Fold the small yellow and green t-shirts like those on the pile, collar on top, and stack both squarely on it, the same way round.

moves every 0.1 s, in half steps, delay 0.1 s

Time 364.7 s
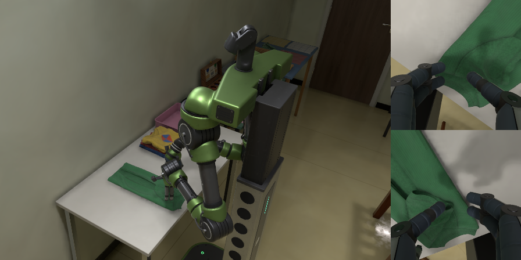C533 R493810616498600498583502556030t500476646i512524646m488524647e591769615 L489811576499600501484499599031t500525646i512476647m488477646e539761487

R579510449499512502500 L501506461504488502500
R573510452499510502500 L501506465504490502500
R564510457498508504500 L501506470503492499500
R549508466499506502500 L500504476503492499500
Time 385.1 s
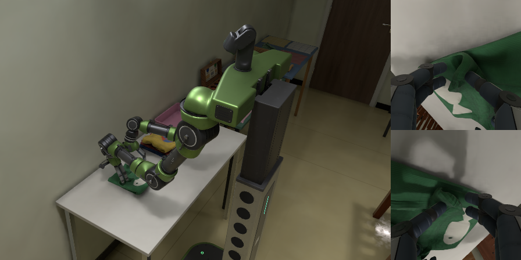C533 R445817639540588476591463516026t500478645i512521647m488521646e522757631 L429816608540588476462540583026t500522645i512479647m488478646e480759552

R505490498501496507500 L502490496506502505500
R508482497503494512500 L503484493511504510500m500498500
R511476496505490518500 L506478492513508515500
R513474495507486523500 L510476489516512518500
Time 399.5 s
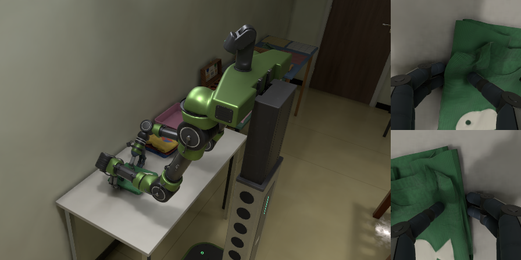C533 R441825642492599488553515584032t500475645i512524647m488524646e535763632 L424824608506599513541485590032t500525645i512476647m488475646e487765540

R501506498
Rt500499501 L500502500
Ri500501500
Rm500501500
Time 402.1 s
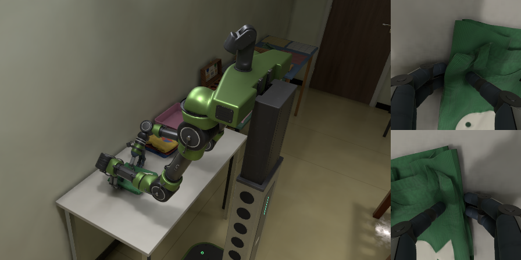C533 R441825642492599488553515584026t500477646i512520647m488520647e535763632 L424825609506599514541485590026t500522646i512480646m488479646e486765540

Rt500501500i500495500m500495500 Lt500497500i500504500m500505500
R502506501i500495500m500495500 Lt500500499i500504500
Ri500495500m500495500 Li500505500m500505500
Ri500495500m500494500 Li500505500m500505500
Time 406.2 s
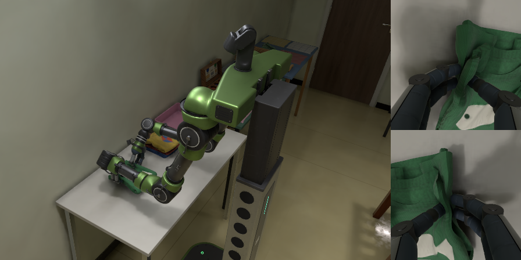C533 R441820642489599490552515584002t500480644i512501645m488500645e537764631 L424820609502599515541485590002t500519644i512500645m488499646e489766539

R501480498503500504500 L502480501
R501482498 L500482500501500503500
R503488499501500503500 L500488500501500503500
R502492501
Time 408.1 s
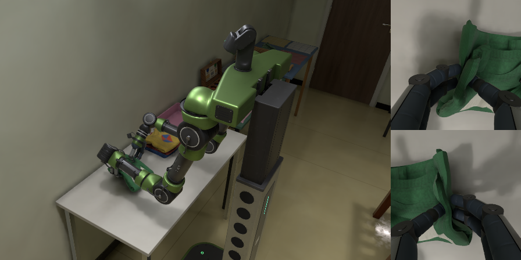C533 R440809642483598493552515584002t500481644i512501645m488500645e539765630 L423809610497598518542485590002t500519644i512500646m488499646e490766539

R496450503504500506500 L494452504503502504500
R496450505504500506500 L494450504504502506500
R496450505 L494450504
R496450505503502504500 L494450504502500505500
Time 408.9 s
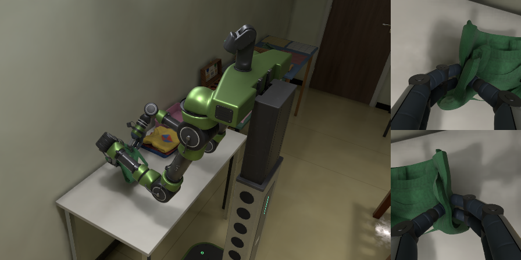C533 R438793644477597496552515584002t500480644i512501645m488500645e538764631 L420793611493597521543484589002t500519644i512500646m488499646e487765540

R493452506 L493452506502502505500
R493452506503502504500 L492450507502502505500
R493452506503502504500 L492450507
R494452504 L490452507503502504500
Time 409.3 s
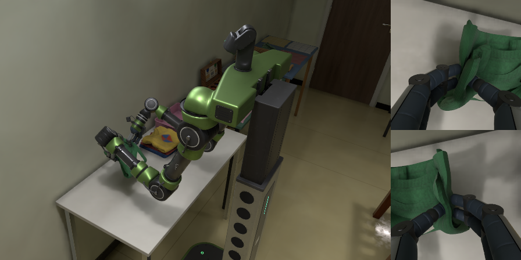C533 R437785645475597498552516584002t500481644i512500645m488500645e536763632 L419785613490597523544484588002t500519644i512500646m488499646e485764542

R493450506501500503500 L491452505503502504500
R493452506501500503500 L491452505503502504500
R493456506501500503500 L491456505501502503500
R493460506501500503500 L493460506501502503500
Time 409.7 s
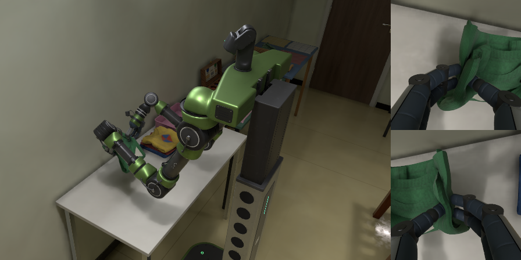C533 R435777646474596499553516584002t500481644i512500645m488500645e533762633 L417777614488596524545484588002t500519644i512499646m488499646e482763543

R494468504501500503500 L493468506501502503500
R496476503 L496476505501502503500
L499484502
hold
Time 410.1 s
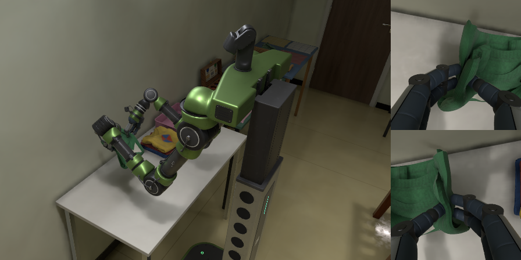C533 R434772646472596499552516584002t500481644i512500645m488500645e530760634 L415772615487596525547484587002t500519644i512499646m488499646e479761545

hold
hold
hold
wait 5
B500494500
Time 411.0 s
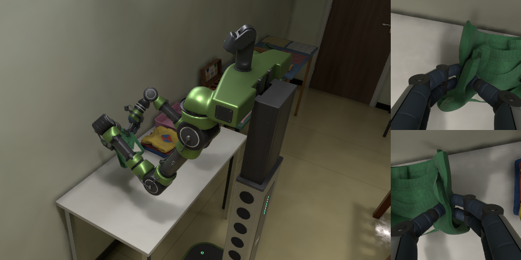C533 R434771647472596499552516584002t500481644i512500645m488500645e530760634 L415771615487596525547484587002t500519644i512499646m488499646e479761545

B500484500
B500473500
B500463499
B500454499
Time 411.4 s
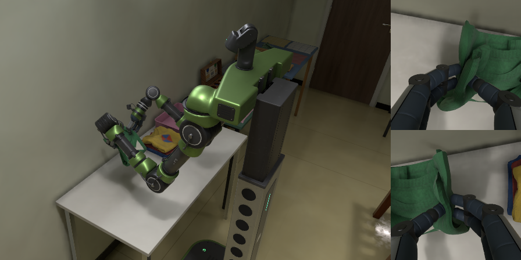C533 R437771653472596500552515584002t500481644i512500645m488500645e533760639 L419771621487596525547484587002t500519644i512499646m488499646e482761551

B499446499
B499441499
B500438499
B500436500
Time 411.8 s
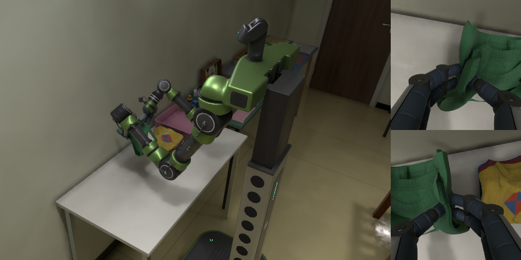C533 R451771675472596499553516584002t500481644i512500645m488500645e545760659 L432771644487596525547484587002t500519644i512499646m488499646e494761571

B500436500
R502498501 B500438499
B500442499
B499447499
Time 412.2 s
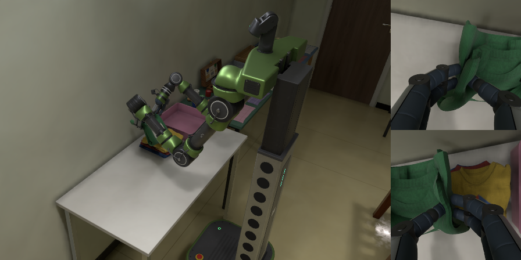C533 R465771700472596499553516583002t500481644i512500645m488500645e559760684 L446771668487596525548484587002t500519644i512499646m488499646e508761595

L500498496 B499455499
B500464499
B500474500
B500485500
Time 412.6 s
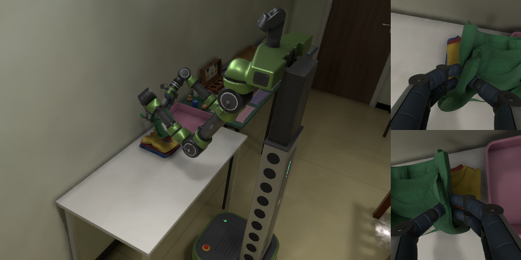C533 R475771717472596499553516583002t500481644i512500645m488500645e570760701 L457771685487596524548485586002t500519644i512499646m488499646e519761613

hold
hold
hold
hold
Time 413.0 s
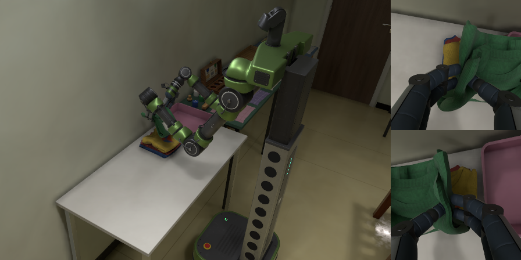C533 R476771718472596499553516583002t500481644i512500645m488500645e572760704 L457771686487596525548484586002t500519644i512499646m488499646e520761616

hold
hold
hold
hold
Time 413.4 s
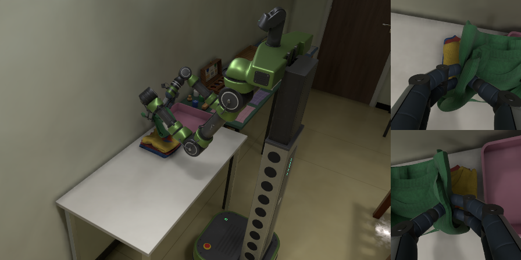C533 R476771718472596499553516583002t500481644i512500645m488500645e572760704 L457771687487596525548484586002t500519644i512499646m488499646e520761616

hold
hold
hold
hold
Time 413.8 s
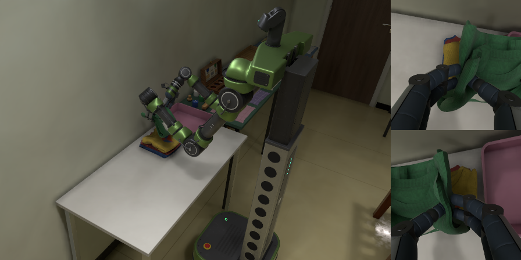C533 R476771718472596499553516583002t500481644i512500645m488500645e572760705 L457771686487596525548484586002t500519644i512499646m488499646e520761616

R504500500 L504500500
R507504499 L507504499
R512510499498500499500 L512508499498500499500
R516514499 L514512498
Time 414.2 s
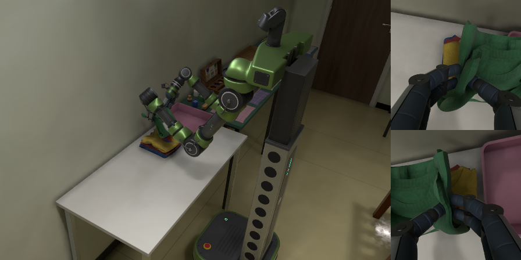C533 R476771718472596499553516583002t500481644i512500645m488500645e572760704 L458771686487596525548484586002t500519644i512499646m488499646e521761616

R518518500499500497500 L518518500499498497500
R520522500499500497500 L518522500499498497500
R520524500 L518524500
R518526500497500496500 L516526499499500497500
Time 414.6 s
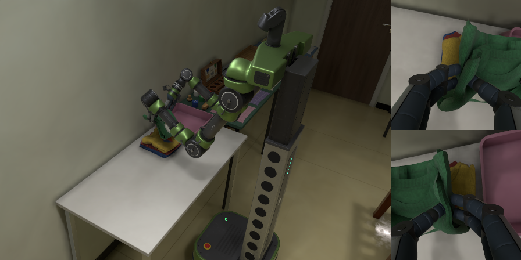C533 R479775718474596499553516583002t500481644i512500645m488500645e575762704 L460775686488596524547484587002t500519644i512499646m488499646e523762615

R514528498 L514528498497500496500
R512530499 L510528498
R510530498499498497500 L508530497497500496500
R507530499 L508530497
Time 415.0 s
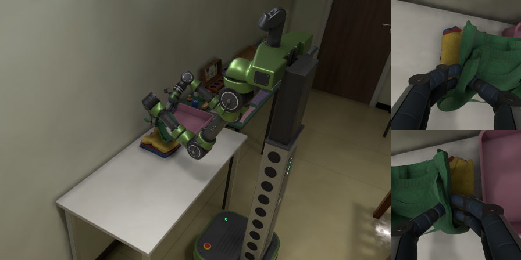C533 R481780718475597497553516583002t500481644i512500645m488500645e578763703 L462779686490597522546485587002t500519644i512499646m488499646e525763614

R505530498497500496500 L508530497499500497500
R505530498 L505530498499500497500
R505528498 L504526500
R504524500498500499500 L503524499
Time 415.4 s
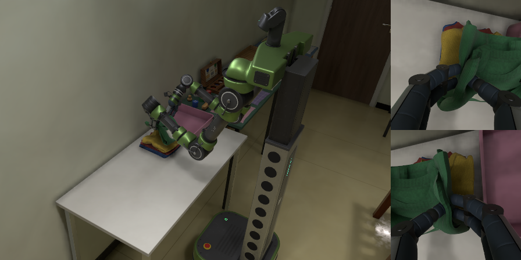C533 R482785717477597496553516583002t500481644i512500645m488500645e579764703 L463785686492597522546485587002t500519644i512499646m488499646e527764614

R503518499 L503520499
R503512499 L503514499
R503508499 L503508499500500500500
hold
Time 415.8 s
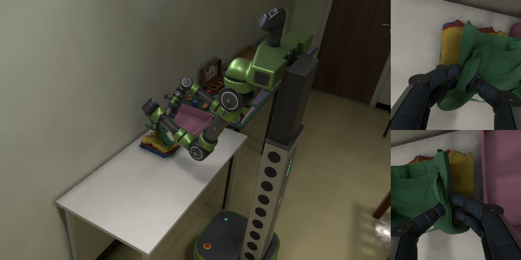C533 R482788717477597496553516583002t500481644i512500645m488500645e580764702 L463788686492597521546485587002t500519644i512499646m488499646e528764613

hold
L501498498
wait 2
R501498498501500498500
hold
L501498498
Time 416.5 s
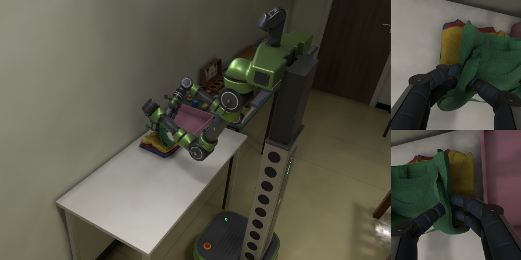C533 R482789717477597496553516583002t500480644i512500645m488500645e580764702 L463789686492597521546485587002t500519644i512499646m488499646e528764613

hold
hold
R502500501 L500500500499500497500
R499504502 L497504501
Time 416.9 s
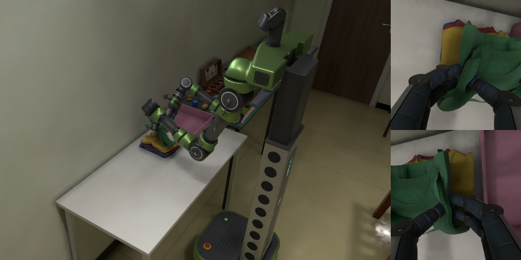C533 R482789717478597496554516583002t500481644i512500645m488500645e580764702 L463789686492597521546485587002t500519644i512499646m488499646e528764613

R496508505498500499500 L495508502499500497500
R493512506497500496500 L491512505499500497500
R490516507497500496500 L489516506498500495500
R488518507497500496500 L486518507496500494500
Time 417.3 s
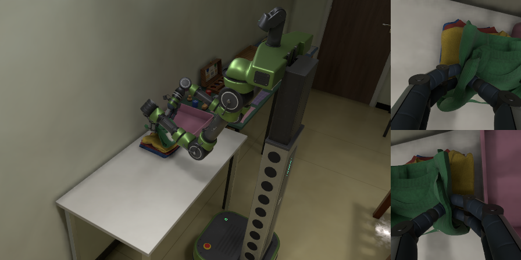C533 R481790718479598495554516583002t500480644i512500645m488500645e579764703 L462790687494598521546484588002t500519644i512499646m488499646e526764614

R488522507497500496500 L486520507496500494500
R488522507496500494500 L486522507
R488522507 L488522507497500496500
R488522507498500495500 L488524507498500495500
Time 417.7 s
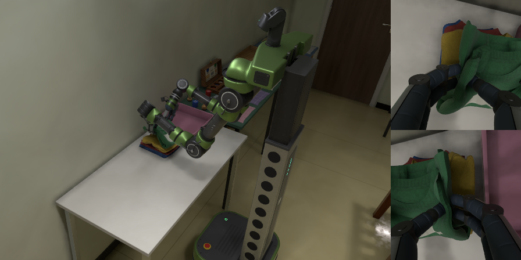C533 R479794719482598493554516583002t500480644i512500645m488500645e576762704 L459794688497598519545484588002t500519644i512499646m488499646e523762615

R489522506497500496500 L488524507498500495500
R488522507497500496500 L488524507498500495500
R490524507496500494500 L489524506495500496500
R493526506496500494500 L491526505495500496500
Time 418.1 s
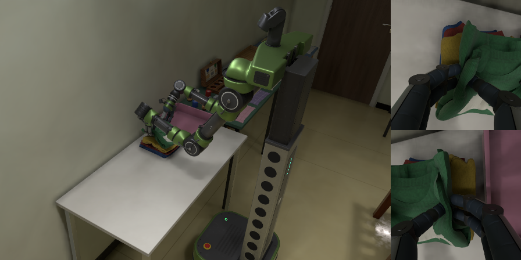C533 R476798721484598492555516582002t500480644i512500645m488500645e573761706 L457799689501599517545484588002t500519644i512499646m488499646e521761617

R494526504496500494500 L494526504496500494500
R494526504496500494500 L496526503498500495500
R496526503 L497524501498500495500
R496522503497500496500 L497522501497500496500
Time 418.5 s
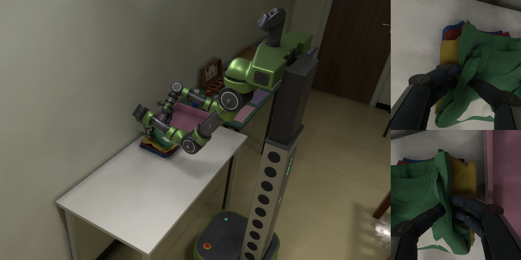C533 R475803722489599489555515582002t500480644i512500645m488500645e570759707 L456803690504599515544485588002t500519644i512499646m488499646e518759619

R499516502497500496500 L500516500497500496500
R500512500 L500512500
hold
hold
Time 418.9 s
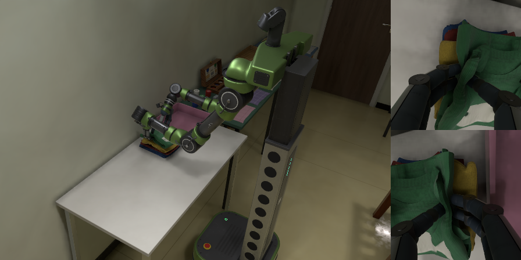C533 R474806722490599488555515582002t500480644i512500645m488500645e569758708 L455806690506599514544485589002t500519644i512499646m488499646e517758620

hold
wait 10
R502500501501500498500 L502502496
R504502502t500518493i500491495m500491495 Lt500483493i500510494m500510494
R504502500504500497500t500507497i500506499m500506499 L500504496497500501500t500494498i500495499m500495499
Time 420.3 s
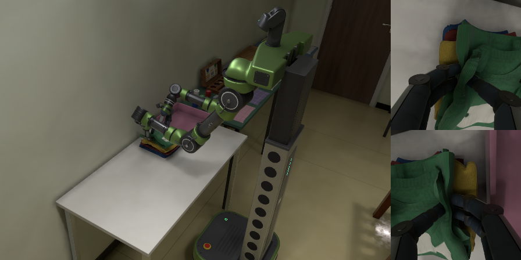C533 R474807722491599488555515582002t500480644i512501645m488500645e569758708 L455807690506599514544485589002t500519644i512499646m488499646e517758620

R506502501505500498500t500497500i500518501m500518501 L500502496t500504501i500483501m500482501
R505500503506500496500t500494502i500522502m500522502 L500500496496500503500t500507502i500481501m500481501
R505500503506500496500t500492502i500519501m500520501 L501498494494500504500t500509502i500480501m500481501
R504498502506500496500i500510501m500510501 L502498496494500504500i500489500m500490500
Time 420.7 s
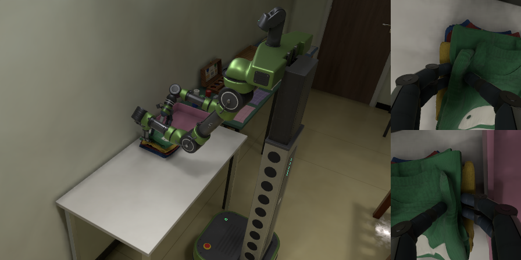C533 R475807722493599491556512582024t500477645i512518646m488518646e569758708 L455807689505599512544487589022t500523645i512483646m488483646e517758620

R502498501506500496500t500498500i500503500m500503500 L501498498494500504500i500495500m500496500
R502496501508500497500 L501496498494500504500
R502496501508500497500t500501500 L503496499494500504500
R503494499506500496500 L503496499494500504500
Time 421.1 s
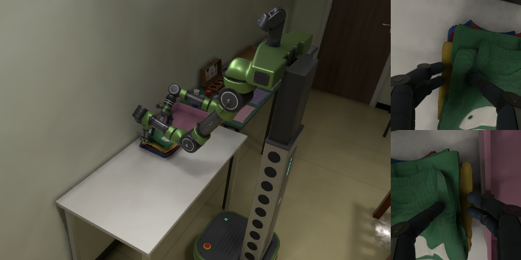C533 R475807723495600495556507583033t500474646i512524647m488524647e568758707 L455807689503600508544491589033t500527646i512476646m488476646e517758620

R503494499506500496500 L503496499494500504500t500499500
L503496499494500504500
hold
hold
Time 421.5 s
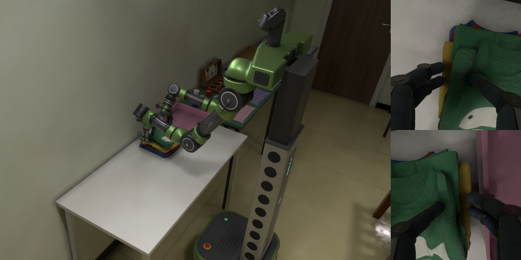C533 R475807723497600498556504583032t500475646i512524647m488524647e568757706 L455807689501600505544495589033t500526646i512476646m488476646e517758621

hold
R502498501504500497500 L501496498496500503500t500499499
R501496503507500494500 L499494497493500506500
R502494505512500493500 L497492496488498507500t500499500
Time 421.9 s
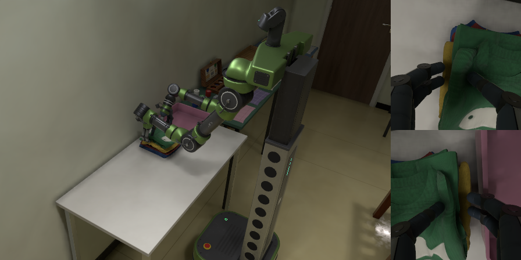C533 R475806723498600499556502583032t500475646i512524647m488524647e567757706 L455806689500600503544497590032t500526645i512476646m488476646e517758621

R505492509518500491500 L496492494484498510500
R507492512520502490500 L493492490482498511500
R507490514518502489500 L493492488482500511500t500499500
R508492515515500492500 L492492485484500510500
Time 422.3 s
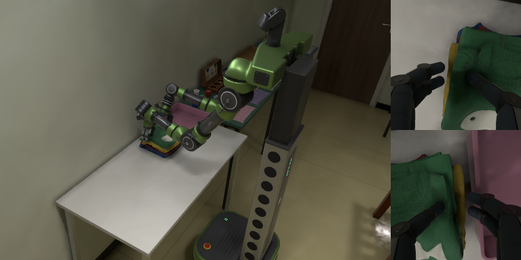C533 R476806725503600508556491582032t500475646i512524647m488524647e566757706 L453805687495600494543508590032t500525646i512476646m488476646e518757623

R508494515512500493500 L492494485488500507500
R509496518509500495500 L492494485490500507500
R509494518508500497500 L492494485491500505500
R509496518506500496500 L493496486494500504500
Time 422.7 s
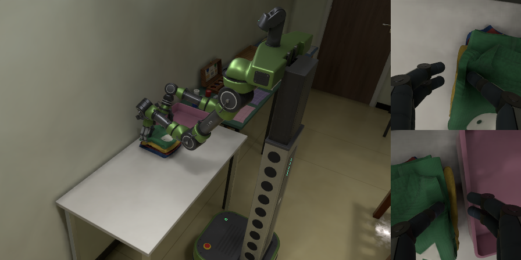C533 R477805728507599515556484581032t500474646i512524647m488524647e564756705 L452805685490599487543516589032t500525646i512476646m488476646e518757624

R508496515 L493496486t500499500
R507498512 L494498489497500501500
R507498510t500503499 L495498491
Rt500505499 Lt500496499
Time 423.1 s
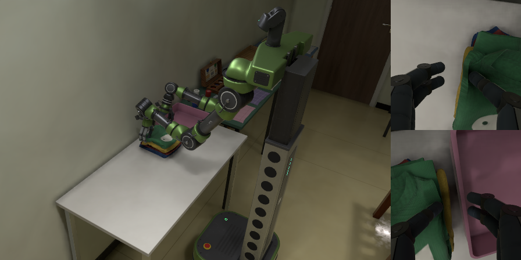C533 R478804730508598517556481581036t500471646i512524647m488524647e564756706 L450804683489598485543518588035t500528646i512476646m488476646e517757624

L498498495t500494498
Rt500507498 L500500496
Rt500508498 Lt500493498
Rt500509498 Lt500492498
R504500502
Rt500509498 L500498496t500491498
R506494505t500509498 L499492493
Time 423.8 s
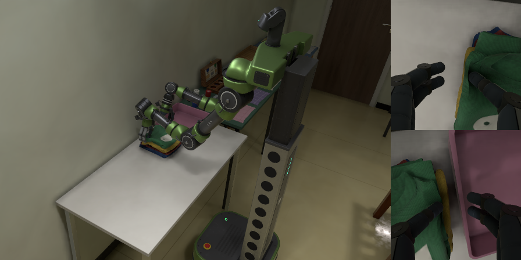C533 R478804731508598517555481581035t500472646i512524647m488524647e564756706 L450804683489598485543519588035t500528646i512476646m488476646e517757624

R509486509499502502500t500509498 L496484489502498501500t500491498
R514472513497502505500t500510498 L495474482506498501500t500490498
R518462517495504506500 L492464474509496500500
R527454522494506508500 L493456464510496498500t500489498
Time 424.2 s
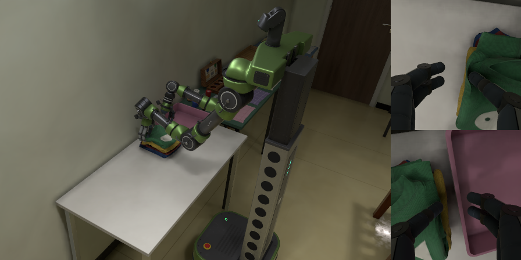C533 R479802732506599515556484581035t500472646i512524647m488524647e565756706 L450801682489599487543516589035t500528646i512476646m488476646e517757623

R536450528493506510500t500512497 L492450455512494497500t500488498
R544450529493508510500t500515496 L494450446512492497500t500485497
R550452530494508508500t500518496 L497452441510490498500t500482496
R558456527495510506500t500523495 L502454435509490500500t500477495
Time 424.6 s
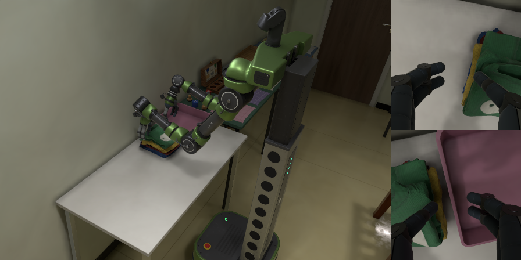C533 R483793734500599510559492580044t500463647i512524647m488524647e569758708 L449793676492600495541508591044t500537648i512476646m488476646e517759619

R563460525495510506500t500528494 L508458431507490499500t500471493
R569464523496512505500t500534492 L512464426507490499500t500465492
R571468522498512504500t500541490 L515468425504488500500t500459490
R566470504496510505500t500501500 L529472438504490500500t500499500
